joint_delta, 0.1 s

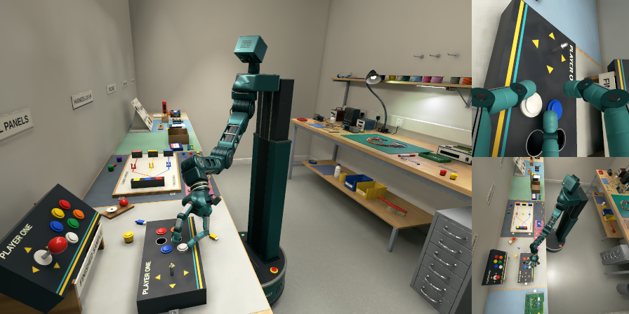R joints -42 52 57 35 -75 47, 581 531 88, 64 55 -54, 77 -51 39, 38, tips 0 -28 152, 23 13 153, -24 14 152. Torso joints 589. Base. Camera 743 1122 553, -46 -82 -33, -88 48 4

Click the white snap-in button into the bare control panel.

R499516490492480514491t500505500i495497500m504498500 B500500500
